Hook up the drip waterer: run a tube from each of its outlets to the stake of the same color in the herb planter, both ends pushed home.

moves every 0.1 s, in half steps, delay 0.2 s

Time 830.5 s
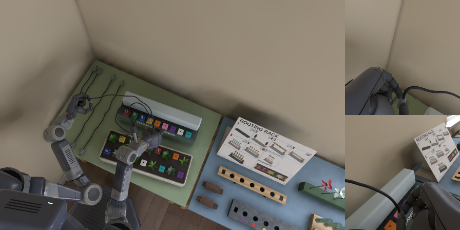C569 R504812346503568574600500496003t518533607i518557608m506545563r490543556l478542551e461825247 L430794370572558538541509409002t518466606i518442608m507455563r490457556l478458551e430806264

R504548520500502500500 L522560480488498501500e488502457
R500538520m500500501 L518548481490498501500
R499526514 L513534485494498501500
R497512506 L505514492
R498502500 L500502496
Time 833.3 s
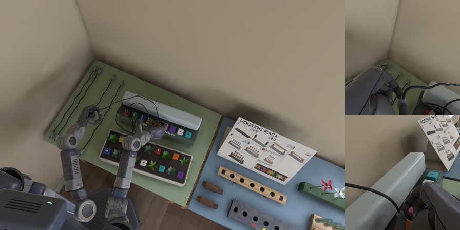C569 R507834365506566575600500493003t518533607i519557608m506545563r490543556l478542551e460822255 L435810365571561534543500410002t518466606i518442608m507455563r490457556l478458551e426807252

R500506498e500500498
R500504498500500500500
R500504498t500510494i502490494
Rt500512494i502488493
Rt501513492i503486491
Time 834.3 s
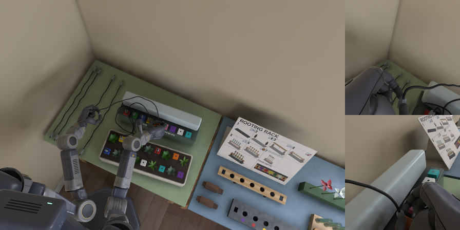C569 R507835365506565576600500493003t519533606i519557608m506545563r490543556l478542551e460822254 L436810365571561534543500410002t518466606i518442608m507455563r490457556l478458551e426807252

R500512498501496494500
R498512500482506502500
R498510502489512507500
R496512498511512507500
R498512498507506509500
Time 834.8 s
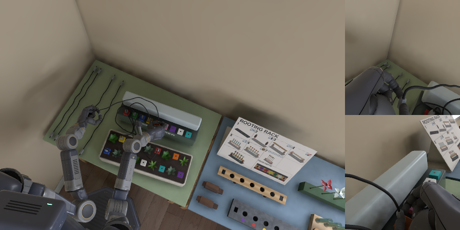C569 R507836365506566575600497495003t520533607i518557608m506545563r490543556l478542551e460823254 L436810365571561534543500410002t518466606i518442608m507455563r490457556l478458551e426807252

R498510500485496511500
R498510502486492505500
R496510500501494494500
R496508498507498493500
hold
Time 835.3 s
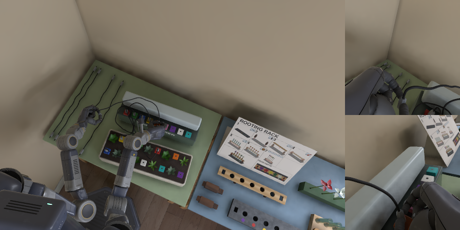C569 R507837365504567574600503492002t520534607i518557608m506545563r490543556l478542551e460822256 L436810365571561534543500410002t518466606i518442608m507455563r490457556l478458551e426807252

hold
Rt499522485i505479485
hold
hold
hold
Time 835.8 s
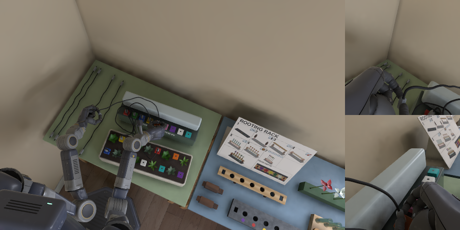C569 R507837365506565576600500493002t520534607i518557608m506545563r490543556l478542551e460823254 L436810365571561534543500410002t518466606i518442608m507455563r490457556l478458551e426807252

R496510500504494494500
R494512499509490491500
R496512500494498497500
R496510500482508504500
R496512500495512508500
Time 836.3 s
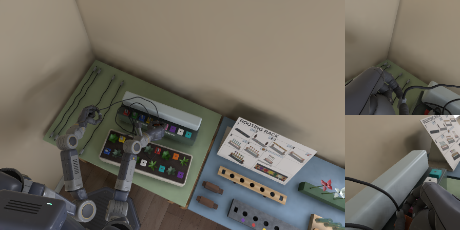C569 R507837365505562578600496497002t520534607i518557608m506545563r490543556l478542551e461824251 L436810365571561534543500410002t518466606i518442608m507455563r490457556l478458551e426807252

R498512498513512507500
R498512498501502508500
R500510500483492509500
R498510500488492501500
R496512500503498494500
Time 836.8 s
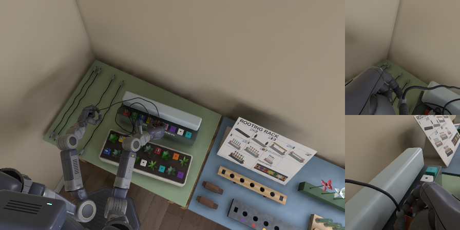C569 R507837365506565576600502491002t520534607i518557608m506545563r490543556l478542551e460822254 L435810365571561534543500410002t518466606i518442608m507455563r490457556l478458551e426807252

R494512497506500495500
hold
Rt498522485i505478484
hold
Rt498517490i503483489
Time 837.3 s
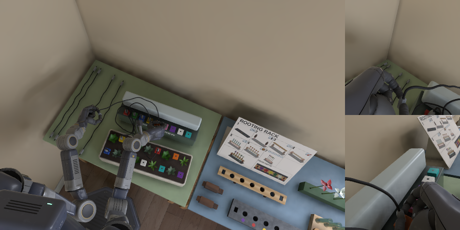C569 R507837365506564576600500493002t520534607i518557608m506545563r490543556l478542551e460823254 L436810365571561534543500410002t518466606i518442608m507455563r490457556l478458551e426807252

R496510500t499506497i501493497
R498508500498500500500t500499500i499500500
R498504500t500498500i499502500
R498498500t500496501i499504500
R498484500t500496500i500504500
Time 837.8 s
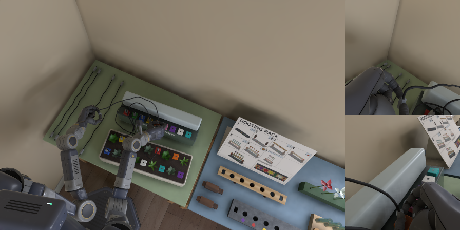C569 R507837365506565576600499493003t520533606i518557608m506545563r490543556l478542551e460823254 L435810365571561534543500410002t518466606i518442608m507455563r490457556l478458551e426807252

R500472500
R502466500t499500500i500503500m500499505r500499502l500499501
R502468500t498501500m500499506r500498506l501498505
R500480500t498502500m500500506r500498505l500498504
Ri500500499m500500506r500497504l501498506
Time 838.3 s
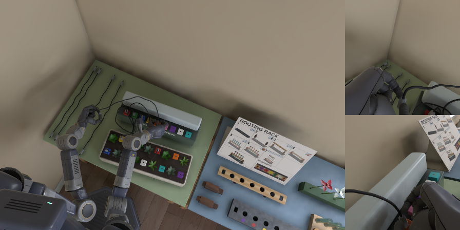C569 R507832366506565576600499493009t520529607i518563609m506544565r490542557l478541551e460822255 L435810365571561534543500410002t518466606i518442608m507455563r490457556l478458551e426807252

R500498498m500499505r500499505
Rm500499504l501500504
Rt499504500i500496500r500501504
Ri500495500m500500501
Rt499504499r500500501
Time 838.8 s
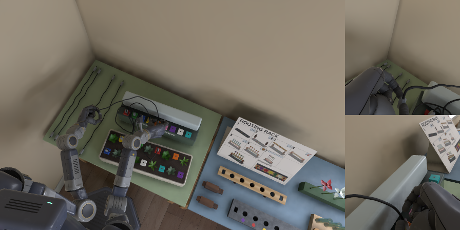C569 R508830366506565576600499493007t518531607i518563608m506543573r490540565l479539559e460822256 L436810365571561534543500410002t518466606i518442608m507455563r490457556l478458551e426807252

Rt500503500i500495500
Ri500495500
Ri501495500
Rt501502500i501495500
Rt500503500
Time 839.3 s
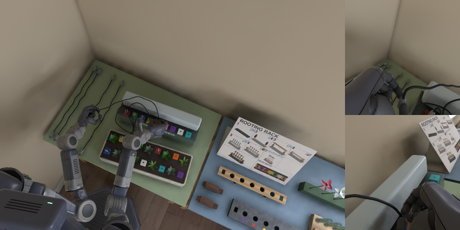C569 R508830366506565576600499493000t517536607i519556608m506543574r490540566l479539559e460822256 L436810365571561534543500410002t518466606i518442608m507455563r490457556l478458551e426807252

Ri500495499
Rt500505499i501495498
Rt500505499i501495498
Rt500502499i500498499
Rt501512492i502488492m500500499r500500498l500500499
Rt503523483i505479482m500500497r500500497l500500497
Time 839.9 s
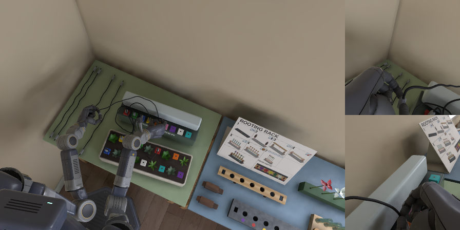C569 R508830366506565576600499493000t518538608i519552609m506543574r490540566l479539559e460822256 L436810365571561534543500410002t518466606i518442608m507455563r490457556l478458551e426807252

Rt505529475i507474474
Ri507474475m500500497r500500497
Rt505528476m500500497r500500497l501501498
Rm500500497l501501498
R500500498m500500497r500500497l501501498
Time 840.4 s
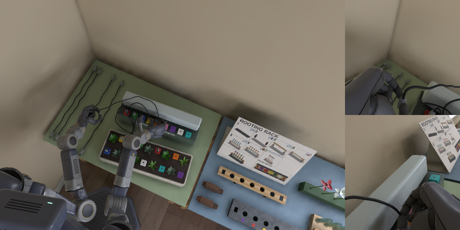C569 R508830366506565576600499493000t517540607i519552608m506543570r490540562l479539556e460822256 L436810365571561534543500410002t518466606i518442608m507455563r490457556l478458551e426807252

R498504498t505528476m500500497l500500498
R498510498500498500500m500500497r500501497l500500498
R498516498500488500500m500500497l500500498
R500522496498482500500m500500497r500501498l500501498
R501530494498498500500m500501498
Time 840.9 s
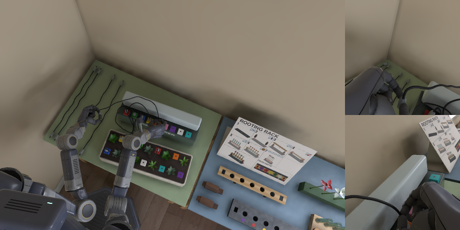C569 R507831366506565576600499493000t517540607i519552608m507544566r490540559l479540553e460822256 L435810365571561534543500410002t518466606i518442608m507455563r490457556l478458551e426807252

R501536494498516502500r499501499
R498540496496524502500m500501499r499501499l500501499
R502542496494524501500
R504534496496506502500t505527478i507473477r500501499
R506532495496486502500
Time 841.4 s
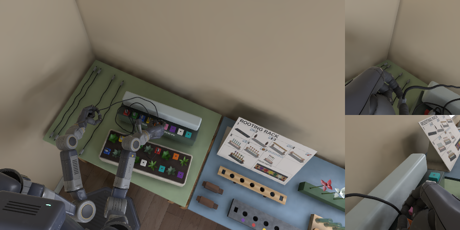C569 R507832365508564577600499491000t518540606i519552607m507545563r490542557l478542551e460822255 L435809365571561534543500410002t518466606i518442608m507455563r490457556l478458551e426807252

R504530494494476501500
R502526496494478499500r500501500
R502524496496496500500
R502522496496514502500e487494509
R502522498496514502500
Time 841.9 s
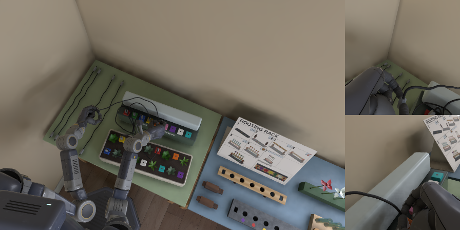C569 R507832366500564577600499501000t518540605i519553607m507545563r490543556l478542551e461823253 L435810365571561534543500410002t518466606i518442608m507455563r490457556l478458551e426807252

hold
R504522496498502500500
hold
hold
R502516496t505527479i507474478 Lt501491495
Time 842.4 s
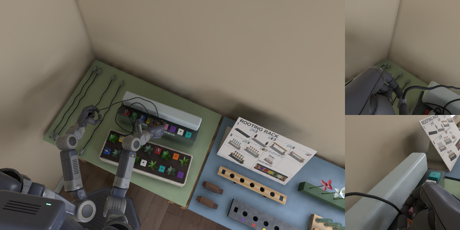C569 R507832366505564577600499494000t518540606i519553607m507545563r490543556l478542551e459822255 L435810365571561534543500410002t518466606i518442608m507455563r490457556l478458551e426807252

R502508496t503519486i504481485m500500503r500499502l500499501 Lt501490495i502509495
R502502498t501502496i501498496m500499506r500498506l501498505
R502498496t500490500i499511500m500499510r500498505l501497506
R501496484t500488502i498514501m500499508r500498507l501498506
R498490472t499487503i497515502m500500506r500499505l500499504
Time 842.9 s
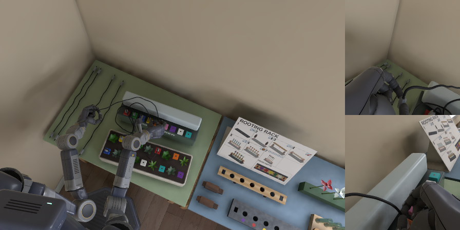C569 R507832366506565576600499493000t518539605i520553606m507544567r490541560l478540554e459822255 L436810365571561534543500410002t518466606i519442608m507455563r490457556l478458551e426807252

R495480461t499494501i498506501l500500502
R494472451t500499500i500501500l500500502
R495460443i500498500
R495448437
R496438431
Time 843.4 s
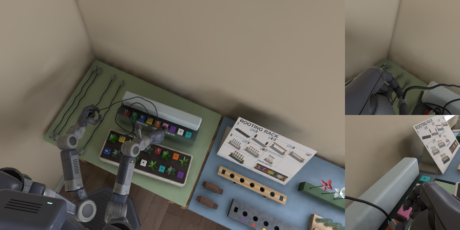C569 R507828356506565576600499493013t518527607i517567608m507544574r490540566l479539559e460824249 L436810365571561534543500410002t518466606i519442608m507455563r490457556l478458551e426807252

R504436426500498500500 L500500498
R536448429500488500500 L515498493496502500500
R570464436500480502500 L531498489494504499500
R589474443500476502500 L548496484490504499500
R595478448500476500500 L560496479488504499500
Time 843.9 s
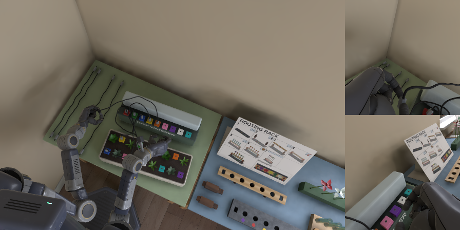C569 R511813338501565576600499499012t518528607i517566608m507544574r490540566l479539560e464827239 L438809364572562532542498409002t518466606i519442608m507455563r490457556l478458551e427806252

R595480448502476500500 L572494474484506499500
R593480448502474500500 L583494469482508498500
R591478448502474500500 L590492462482508500500
R591480450502474500500 L592492454484506503500
R593480450502474498500 L593494448488504505500
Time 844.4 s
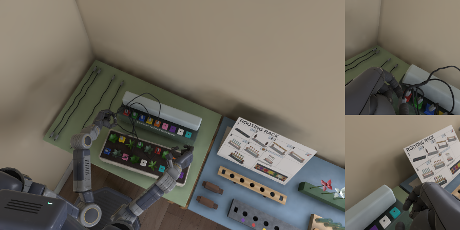C569 R537807323483565574598501522012t518528607i517566608m507544574r490540566l479539560e469826244 L457809357574565520537485408002t518466606i519442608m507455563r490457556l478458551e435796248

R593480448502474498500e590454574 L591494444489504507500e509452461
R591478448500474498500 L588496437491502507500
R591478450500476500500 L586498435495500508500
R591480450500476500500 L580502431501498510500
R591478450500476498500 L579502426505498508500
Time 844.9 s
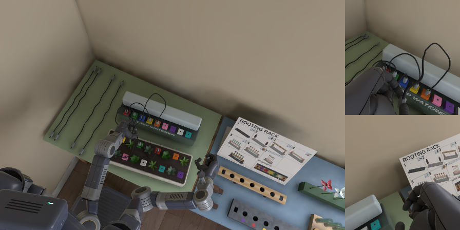C569 R562802310465563569589500545012t518528607i517566608m507544574r490540566l479539560e491816264 L483808342570570510536477409002t518466606i519442608m507455563r490457556l478458551e438783238

R587478449500476498500 L575506420511496507500
R580482453500478500500 L571506418518494504500
R572484460500482500500 L567506415524494500500e466532479
R561486467500484500500 L561510421526494496500
R551488472500486500500 L555528447520496496500
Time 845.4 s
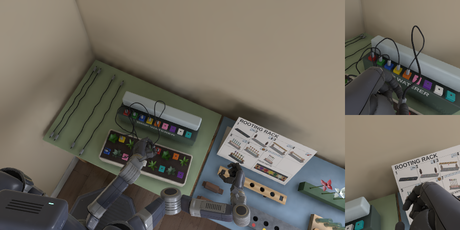C569 R586797296450563559577500564012t518528607i517566608m507544574r490540566l479539560e521799261 L505809321565573520540490409002t518466606i519442608m507455563r490457556l478458551e431785229

R538490477500490500500 L548550478512498497500
R521494488 L536558501t501489494i501510494
L525556510500500498500t501490495i501509495
R496498502500500498500 L519544512e514506525
L513534507e512500519
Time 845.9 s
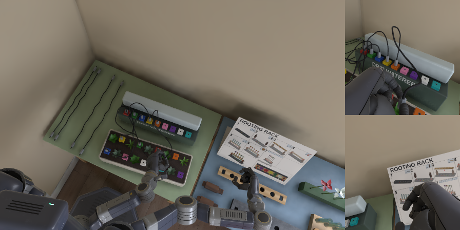C569 R597795290444563554570501571012t518528607i517566608m507544574r490540566l479539560e535785252 L519820313565569532542502409002t518466606i518442608m507455563r490457556l478458551e428794233

L506516503
L500504500
R496498498
hold
hold
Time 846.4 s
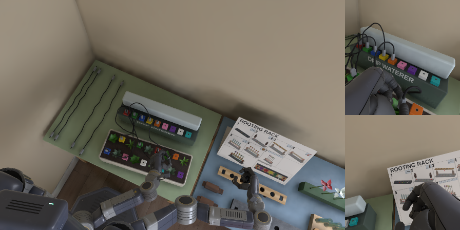C569 R597795291444563554570500572012t518528607i517566608m507544574r490540566l479539560e535786252 L522826314566568532542501409002t518466606i518442608m507455563r490457556l478458551e429795237

hold
R494498499 L496498500
hold
hold
hold
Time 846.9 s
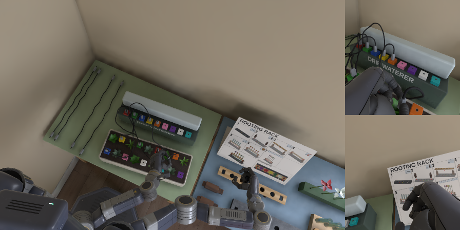C569 R596795291444563554570500572012t518528607i517566608m507544574r490540566l479539560e535786252 L521826314566569531542501409002t518466606i518442608m507455563r490457556l478458551e429795237

L496498500
hold
hold
L508502505502500500500
L519506510504502500500
L529510517506506503500
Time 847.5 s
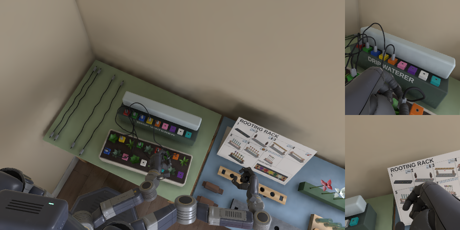C569 R596795291444563554570500572012t518528607i517566608m507544574r490540566l479539560e535786252 L521826315566569531542501409002t518466606i518442608m507455563r490457556l478458551e429795237

L533514519506506503500
L531516517504504502500
L525516512
L515516507502502500500
L508514505
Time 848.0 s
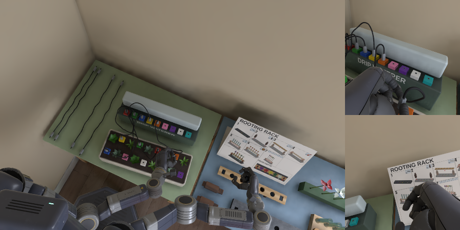C569 R596795291444563554570500572012t518528607i517566608m507544574r490540566l479539560e535786252 L529830319565569532539506408002t518466606i518442608m507455563r490457556l478458551e434795245

L504512502
L500510500
L496508498
L496504500
Lt501489494i502510494
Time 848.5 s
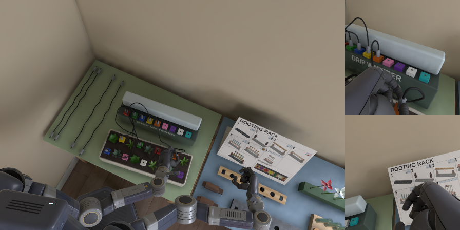C569 R596795291444563554570500572012t518528607i517566608m507544574r490540566l479539560e535786252 L533834320565569532538507408002t518466606i518442608m507455563r490457556l478458551e436794250

L496502500t501487493i503512493
Lt501485491i503514491
Lt501483490i501516490
Lt502479488i498517488
L496504502t503479487i502519487
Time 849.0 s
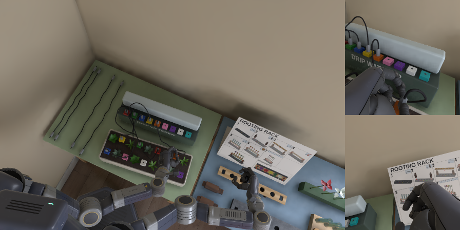C569 R596795291444563554570500572012t518528607i517566608m507544574r490540566l479539560e535786252 L533835320566569532538507408002t519466606i524444607m507455563r490457556l478458551e436795251

L496506500498500500500i503519486
L496510500494496503500t503478486
L498510500487490507500
L496510500496496498500
L494510496509506485500
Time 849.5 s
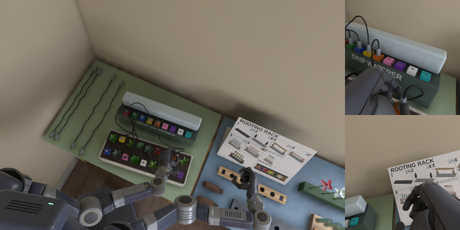C569 R596795291444563554570500572012t518528607i517566608m507544574r490540566l479539560e535786252 L532835320565569532539505408002t520466607i518443608m507455563r490457556l478458551e437794251

L496508496508512495500
L500506496501514516500e508490499
L500506496503506510500
L497508494511494491500
L495508494507492489500
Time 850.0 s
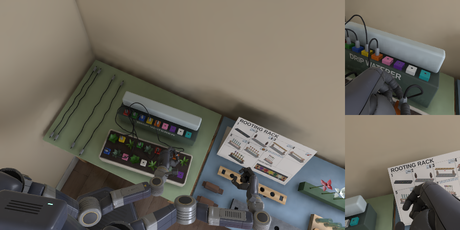C569 R596795291445563554570500572012t518528607i517566608m507544574r490540566l479539560e535786252 L533836320565570530535507407002t520466607i518443607m507455563r490457556l478458551e436795251

L496508498494498499500
L498506500490500505500
hold
hold
hold
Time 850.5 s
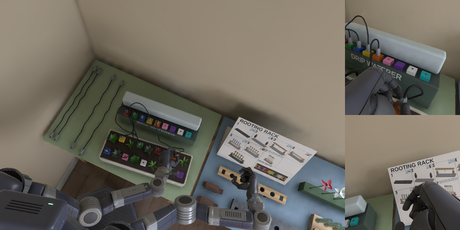C569 R596795291445563554570500572012t518528607i517566608m507544574r490540566l479539560e535786252 L532836320566568532538507408002t520466607i518443607m507455563r490457556l478458551e436795251

Lt500481488i504516489
L496504498t499491496i501507496
L496502498t500501500i500499500
L496498498t500502500i500498500
L496490498t500504500i499497500
L498480500t500504501i500497500
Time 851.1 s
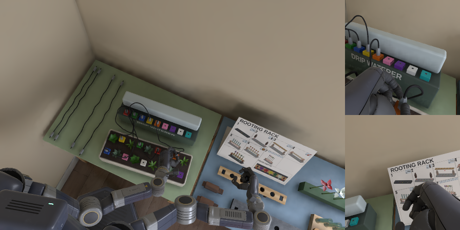C569 R596795291444563554570500572012t518528607i517566608m507544574r490540566l479539560e535786252 L533836320566568532538507408003t520466607i518443607m507455563r490457556l478458551e436795251

L498472502t500502500i500498500
L496474502t499500500i500498500m500501504r500501502l500501501
L496484500t498499499m500502507r500502506l501502505
Lt498499499i500498500m500501508r500501504l500502503
Lm500500506r500503504l501502505
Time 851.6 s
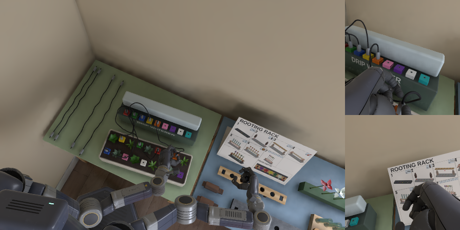C569 R596795291444563554570500572012t518528607i517566608m507544574r490540566l479539560e535786252 L533831321566568532538506408009t520471607i518439608m507455563r490457556l478458551e437794249

Lt499499500m500500505r500502504l500500503
Lt499496500i500504500r500501505l501501505
Lt499495500
L498498500i500505500r500499502
Li500505500
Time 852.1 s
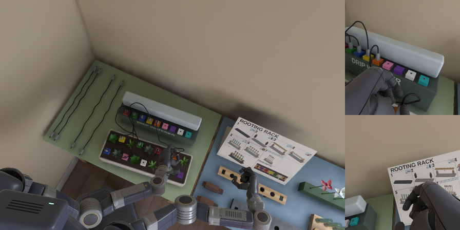C569 R596795291444563554570500572012t518528607i517566608m507544574r490540566l479539560e535786252 L533831321566568532538506408007t518469606i518437608m507457573r490461564l478460558e437794249

Lt500499500i500505500
Lt500499500i500505500
Lt500498500i500505500
Lt500497500i501505500
Lt500497500i501505499
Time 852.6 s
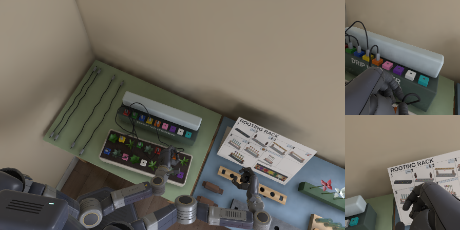C569 R596795291444563554570500572012t518528607i517566608m507544574r490540566l479539560e535786252 L533831321566568532538507408000t517464606i519445608m507457574r490460566l479461560e437793249

Lt500495499i501505498
Lt500495499
Lt501494496i501506495l500500499
Lt503483489i504516488m500500498r500500498l500500498
Lt504474480i506524478m500500497r500500497l501500497
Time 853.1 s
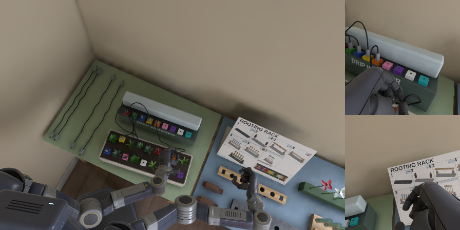C569 R596795291444563554570500572012t518528607i517566608m507544574r490540566l479539560e535786252 L533831321566568532538506408000t517463607i519448609m507457574r490460566l479461560e437793249

Lt505472477i507526475m500500497
Li507525476m500500497r500500497l501499497
Lm500500497r500500497
Lm500500497l500500498
L496498500i507526476m500500497r500500497l500500498
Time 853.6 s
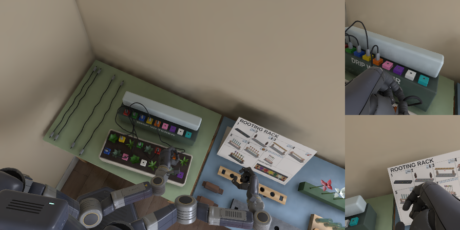C569 R596795291444563554570500572012t518528607i517566608m507544574r490540566l479539560e535786252 L533831321566569532538506408000t518461606i519449608m507457570r490460562l479461556e437793249

L494502499t505472478m500500497l500500498
L494506497500498500500m500500497r500499497l500499498
L494512496498488500500t504474479i506525477m500500497l500499498
L494520496498482500500m500499498
L494528499500496502500t504473478i507526476r499499498
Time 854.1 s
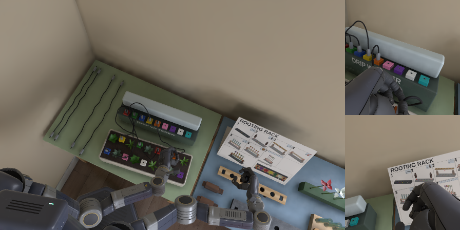C569 R596795291444563554570500572012t518528607i517566608m507544574r490540566l479539560e535786252 L533831321565568533540506408000t518461606i519448608m507457565r490460558l479460553e437794250

L494534501500516502500m500499499l500499499
L492536501498526502500r500499499e477526482
L492532501498524502500r500498499
L490532501500504504500
L490530501500484504500t504473480
